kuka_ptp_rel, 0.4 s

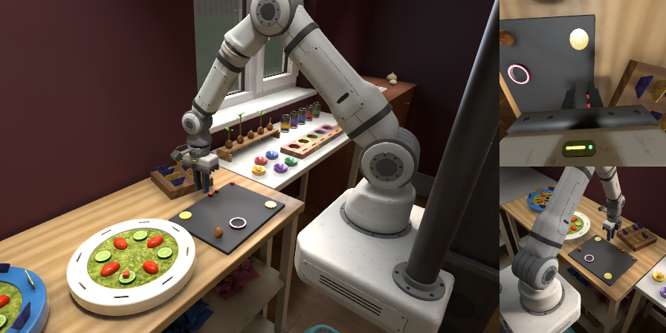R joints -12 41 107 -1 33 -84, 566 102 877, -2 -1 -100, 99 10 -2, 20. Torso joints 545. Base. Camera -101 689 1406, 56 -69 -45, -77 -64 3

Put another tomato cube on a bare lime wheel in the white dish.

PTP_REL {A1 4.78, A2 3.06, A3 -1.54, A4 1.22, A5 -1.94, A6 -12.39}
